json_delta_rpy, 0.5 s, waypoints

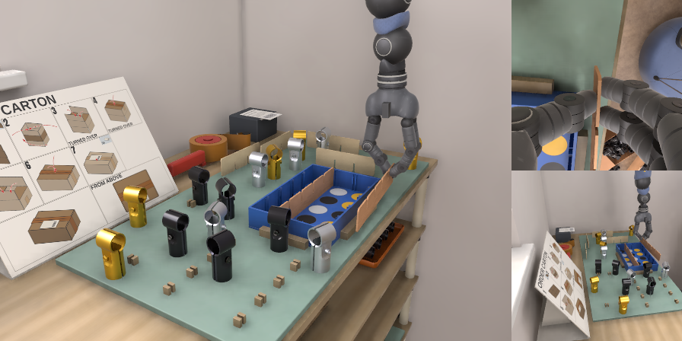R 19 -662 84, -2 8 -100, -18 98 8, 0, tips 0 -9 176, 15 10 178, -15 10 177. Base. Camera 949 -264 470, -70 -60 -38, -65 76 -1

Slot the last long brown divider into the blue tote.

{"arm": {"position": {"x": 23.8, "y": -26.2, "z": 63.5}, "rotation": {"roll": 0.5, "pitch": -0.6, "yaw": -1.8}, "thumb": {"thumb_x": 0.0, "thumb_y": 23.2, "thumb_z": -13.2}, "index": {"index_x": 0.0, "index_y": -18.7, "index_z": -8.7}, "middle": {"middle_x": 0.0, "middle_y": -17.6, "middle_z": -8.6}}}
